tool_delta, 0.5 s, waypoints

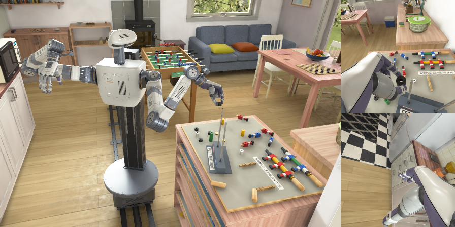R -631 576 1295, 0 100 0, -18 0 -98, 96, tips 15 -12 123, 21 106 124, 4 106 125, -13 107 122, -28 104 102. L 270 609 1205, 31 84 -43, -84 4 -54, 11, tips 16 -28 125, 15 -64 126, 7 -45 65, -10 -43 58, -22 -41 52. Base. Camera 932, 1 49 87, 100 -2 0

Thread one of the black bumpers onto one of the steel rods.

R500500500 L507501501498501501489t500495499i500505498m500501502r500501502l500500502 B500500500
